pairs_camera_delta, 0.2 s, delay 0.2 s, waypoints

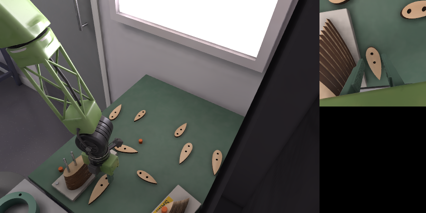R -197 253 872, -5 71 70, 90 33 -28, 45. Camera 827, 4 -71 -70

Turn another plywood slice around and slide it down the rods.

position x=+0 y=+2 z=+2
